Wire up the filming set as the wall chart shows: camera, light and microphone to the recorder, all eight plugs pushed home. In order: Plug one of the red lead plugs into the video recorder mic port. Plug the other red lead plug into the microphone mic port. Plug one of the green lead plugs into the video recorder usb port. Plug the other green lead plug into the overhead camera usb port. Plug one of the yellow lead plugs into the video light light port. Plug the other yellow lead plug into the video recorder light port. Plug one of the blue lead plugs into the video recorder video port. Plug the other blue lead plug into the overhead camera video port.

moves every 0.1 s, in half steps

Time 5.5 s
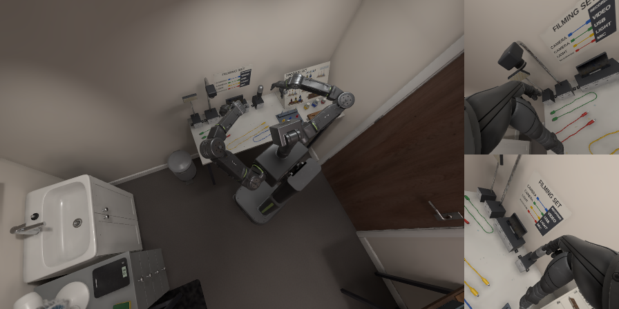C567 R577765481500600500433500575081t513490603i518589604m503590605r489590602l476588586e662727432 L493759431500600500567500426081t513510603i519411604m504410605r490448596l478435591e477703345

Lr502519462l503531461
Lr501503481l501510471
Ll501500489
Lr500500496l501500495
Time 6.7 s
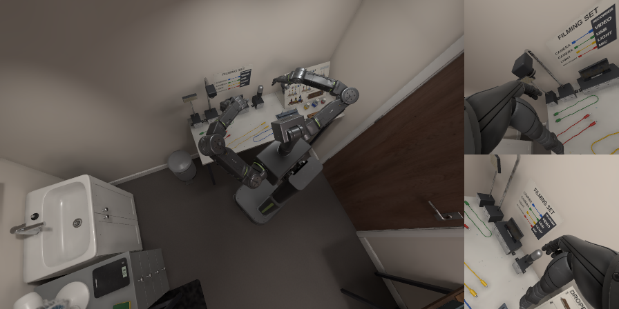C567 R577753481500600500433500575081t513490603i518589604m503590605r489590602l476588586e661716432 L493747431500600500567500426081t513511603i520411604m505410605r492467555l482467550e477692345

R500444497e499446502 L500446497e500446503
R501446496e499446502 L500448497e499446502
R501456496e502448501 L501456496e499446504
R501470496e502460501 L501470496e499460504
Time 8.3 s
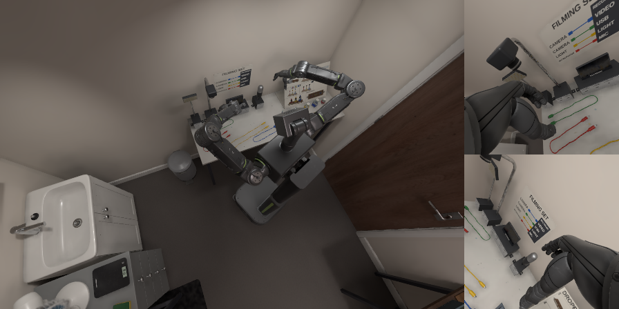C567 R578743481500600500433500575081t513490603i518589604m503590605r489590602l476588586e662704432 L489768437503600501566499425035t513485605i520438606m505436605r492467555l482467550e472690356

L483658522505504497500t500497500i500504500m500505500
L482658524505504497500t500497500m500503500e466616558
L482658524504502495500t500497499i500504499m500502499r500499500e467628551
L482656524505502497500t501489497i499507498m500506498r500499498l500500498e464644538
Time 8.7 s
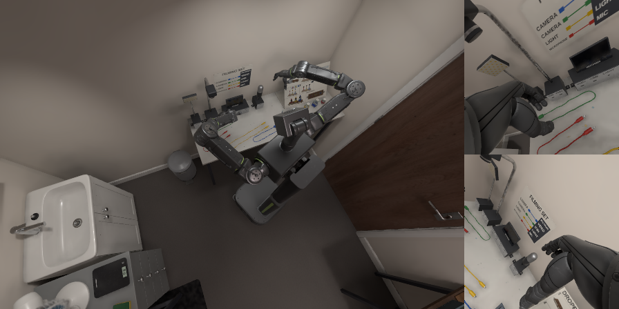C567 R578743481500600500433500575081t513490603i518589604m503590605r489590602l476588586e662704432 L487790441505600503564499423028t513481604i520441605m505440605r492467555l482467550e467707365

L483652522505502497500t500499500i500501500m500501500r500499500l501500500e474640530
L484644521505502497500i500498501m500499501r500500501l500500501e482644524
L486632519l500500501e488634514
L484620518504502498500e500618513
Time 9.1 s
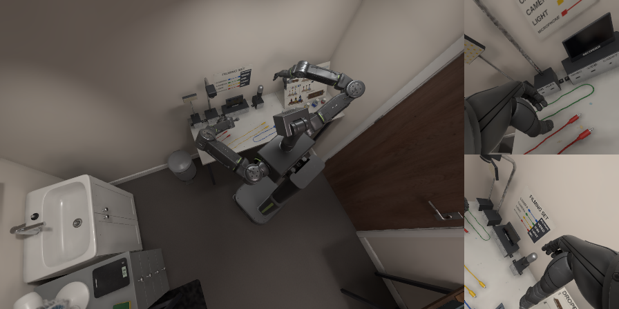C567 R577743481500600500433500575081t513490603i518589604m503590605r489590602l476588586e662704432 L485814445507600505563499423025t513479604i520442606m505441605r492466555l482467550e464729370

L487608515504502498500e508596512
L488594514e512580510
L490580512504500498500e515566510
L489566509504500498500e512562505
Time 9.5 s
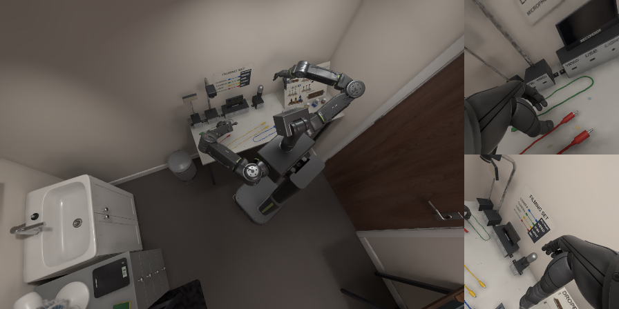C567 R578743481500600500433500575081t513490603i518589604m503590605r489590602l476588586e662704432 L483831448508600506563499422026t513480604i520442606m505441605r492466556l482467550e465743372

L493544505e509542502
Le503528497
hold
hold
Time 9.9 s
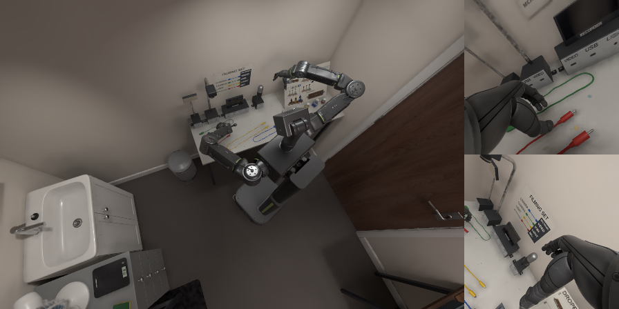C567 R578743481500600500433500575081t513490603i518589604m503590605r489590602l476588586e662704432 L482836449508599507563500422026t513480604i520442606m505441605r492466556l482467550e466748372

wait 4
L498498496
hold
hold
hold
L506516502t500497500i500504500m500503500e509522505
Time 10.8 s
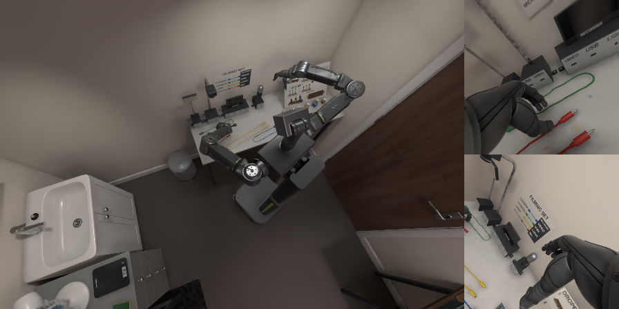C567 R578743481500600500433500575081t513490603i518589604m503590605r489590602l476588586e662704432 L482836449508599507563500422026t513480604i520442606m505441605r492466556l482467550e466749371

L515532507t500495499i500503499m500502499e514546502
L519548511t501483495i499509497m500508497r500500498l500500498e523564504
L519552511500500500500t500499500i500502500m500501500r499500500l501500500e526572501
L513552506t501491498i500505499m500505499r500500499l500500499e526562504
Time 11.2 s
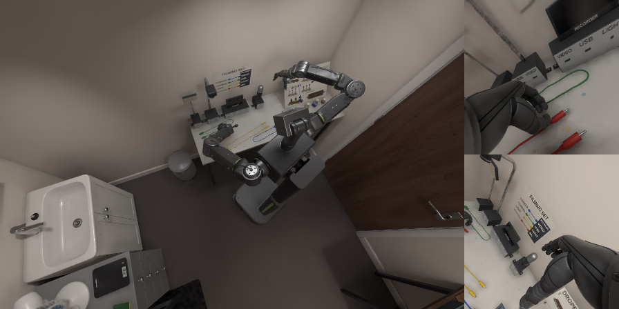C567 R578743481500600500433500575081t513490603i518589604m503590605r489590602l476588586e662704432 L485843451508599506563500422011t513471603i519448605m505446604r491466555l482467549e468757372

L507548501t499507502i501497501m500499501r500500501l500500501
L504540498m500499501
L501532498
L500520497
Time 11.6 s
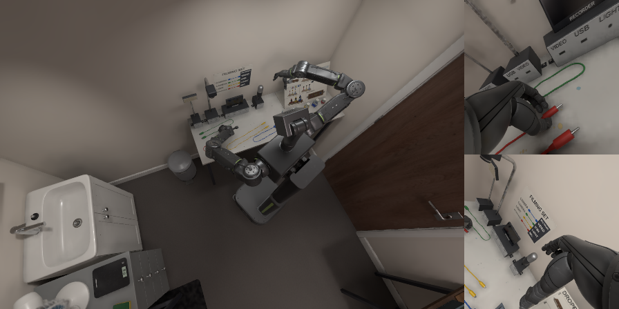C567 R578743481500600500433500575081t513490603i518589604m503590605r489590602l476588586e662704432 L485849452508599506563500422017t512475604i520446605m505446605r492466555l482467550e471763372

hold
hold
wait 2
L501502498
L501504498500498500500
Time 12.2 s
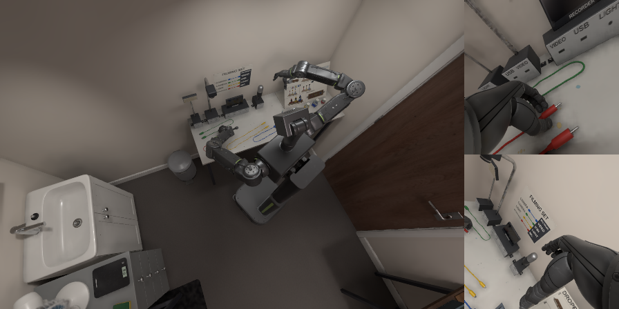C567 R578743481500600500433500575081t513490603i518589604m503590605r489590602l476588586e662704432 L485851452508599507563500422018t512476604i520446605m505446605r492466555l482467550e472764372

L501506498
L501508498
L501498498500500500500
hold
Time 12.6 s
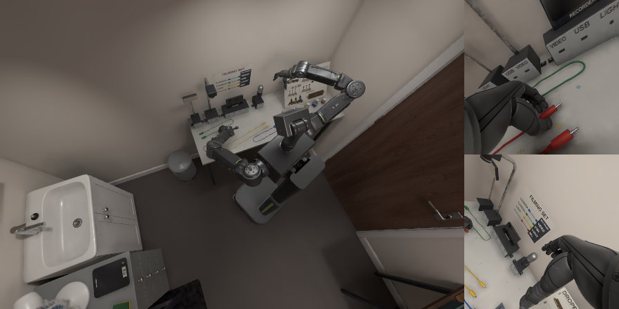C567 R578743481500600500433500575081t513490603i518589604m503590605r489590602l476588586e662704432 L485851452508599507563500422018t512476604i520446605m505446604r492466555l482467550e472765372

Lm500499502
L500498497
Lm500498501
hold
L501500496t500496500i500504500m500505500
L503500497m500505500
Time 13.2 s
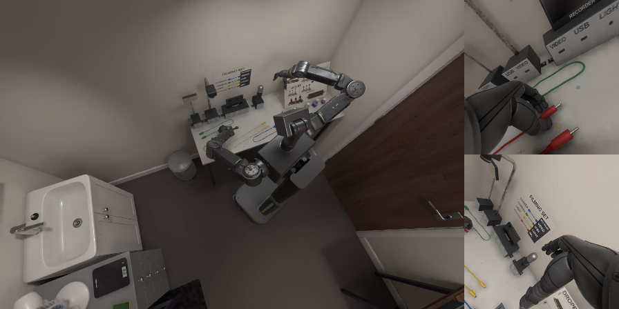C567 R578743481500600500433500575081t513490603i518589604m503590605r489590602l476588586e662704432 L485850452508599507563500422018t512476604i520446605m505446605r492466555l482467550e472765372

Li500504500m500505500
Lt500496500i500504500m500505500
L501500496t500498500i500504500m501500500
Lt500501500i500505500m500499500
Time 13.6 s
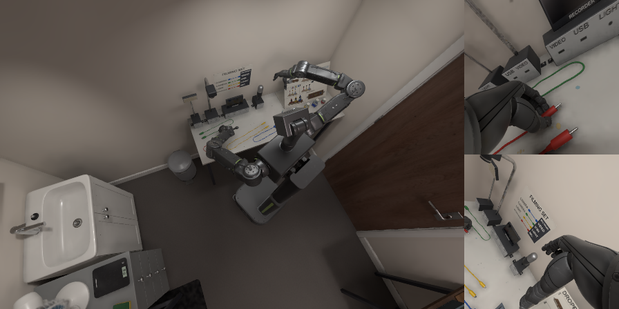C567 R578743481500600500433500575081t513490603i518589604m503590605r489590602l476588586e662704432 L485850452508599507563500422009t512473605i520451605m505451606r492466555l482467550e472765372

Lt501495498i499502499m500503498
Lt502486495i498504498m499507497r500500498l500500498
Lt503478491i498507496m499511495l501500498
L500500497t503479492i498509496r500500497
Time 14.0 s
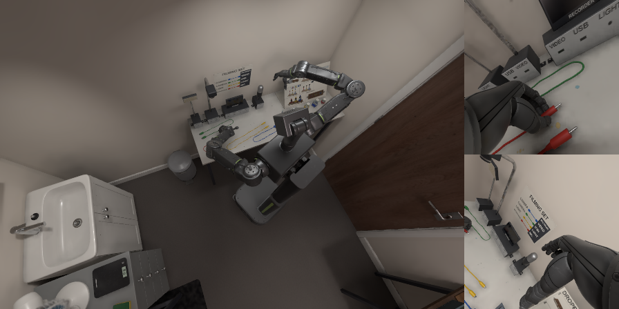C567 R578743481500600500433500575081t513490603i518589604m503590605r489590602l476588586e662704432 L486851452508599507563500422006t513471604i519452605m505452605r492466554l482467549e472765372

Ll501500498
Lr500500498
L500502497t502481492i499510496r500500498l500500498
Lr500500498l500500498
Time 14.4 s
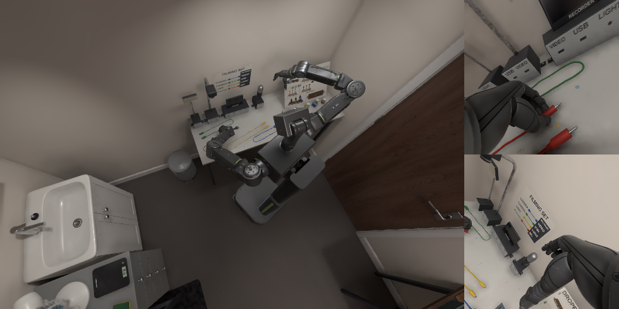C567 R578743481500600500433500575081t513490603i518589604m503590605r489590602l476588586e662704432 L486851452508599507563500422006t513470604i519452605m505452605r492466552l483467547e472765372

hold
L500504497r500500498l500499498
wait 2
L500500497r500499499l500499499
L500494497
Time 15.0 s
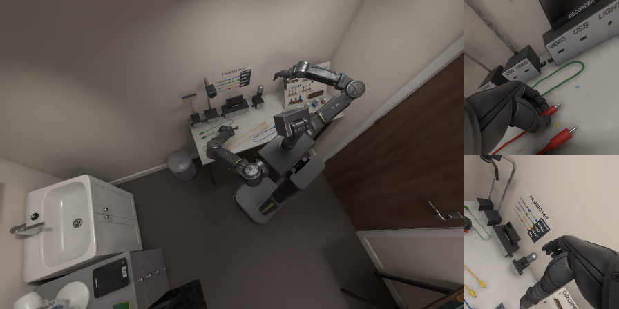C567 R578743481500600500433500575081t513490603i518589604m503590605r489590602l476588586e662704432 L485851452508599507563500422006t513470604i520452605m505452605r492466549l482466544e472765372

L500486497
L500478497t501481492r500499499l500499499
L500466497
L500454497
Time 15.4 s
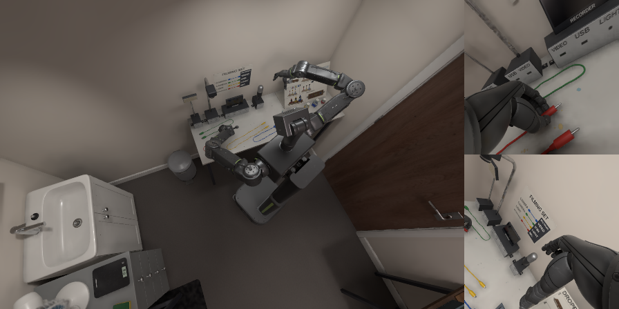C567 R577743481500600500433500575081t513490603i518589604m503590605r489590602l476588586e662704432 L485848451508599507563500423006t512470604i520452605m505452605r492465548l482465543e471763372

L500440497500500497500e480460499
L498430499499500492500m500511495r499499499e476450495
L497414497497502485500e468440488
L497398497497502476500e463430481
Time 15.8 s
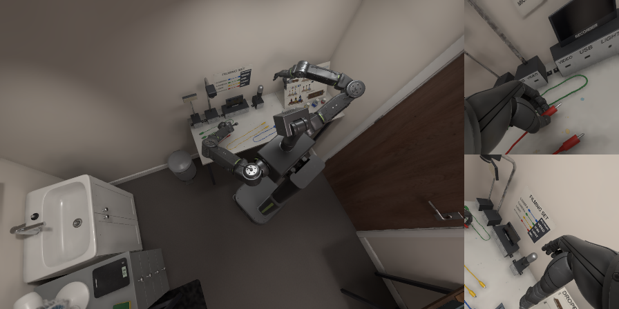C567 R578743481500600500433500575081t513490603i518589604m503590605r489590602l476588586e662704432 L485838452511599506563498422006t512470604i520452605m506452605r491464547l482465543e467756370

L488396474497502473500
L473408437496502470500
L457434397496504470500
L446462366498504472500e430462368
